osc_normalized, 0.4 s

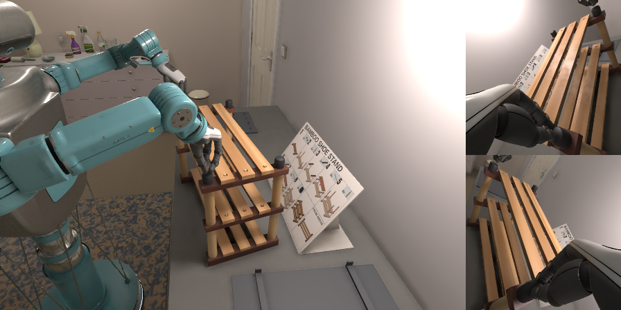R 600 -200 380, 0 0 -100, 61 79 0, 0, tips 14 40 125, 21 49 125, 4 49 125. L 492 221 380, 0 0 -100, -93 38 0, 0, tips 15 -44 125, 21 -54 125, 4 -50 125. Base. Camera 618 -739 767, 7 83 -55, 100 -8 0

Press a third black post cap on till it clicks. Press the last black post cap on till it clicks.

[-0.003, -0.001, -0.064, 0.000, 0.000, 0.000, 1.00, 0.000, 0.000, 0.000, 0.000, 0.000, 0.000, 0.000, 0.000, 0.000, 0.001, -0.001, -0.059, 0.000, 0.000, 0.000, 1.00, 0.000, 0.000, 0.000, 0.000, 0.000, 0.000, 0.000, 0.000, 0.000, 0.000, 0.000, 0.000]
